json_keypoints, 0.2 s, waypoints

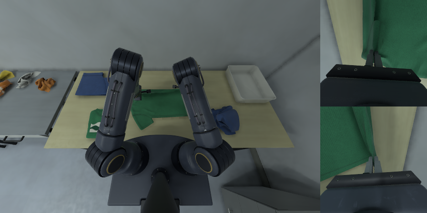R 616 -194 47, 54 0 -84, 84 0 54, 4. L 545 164 77, 51 0 -86, -86 0 -51, 3. Base. Head 0 62. Camera 38 0 813, 47 0 -88, 0 -100 0
{"right": {"points": [551.2, -194.0, 148.1, 605.8, -193.8, 40.5, 625.9, -193.7, 53.4]}, "left": {"points": [484.1, 164.0, 179.9, 535.0, 164.2, 70.6, 555.0, 164.3, 82.4]}, "base": [0.0, 0.0, 0.000], "head": [-0.002, 1.083]}

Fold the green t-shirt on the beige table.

{"right": {"points": [547.4, -195.2, 138.4, 605.6, -194.9, 32.9, 623.5, -194.9, 45.0]}, "left": {"points": [465.2, 162.9, 157.1, 519.2, 163.2, 49.5, 536.3, 163.2, 59.9]}, "base": [0.1, 0.2, 0.000], "head": [0.000, 1.083]}
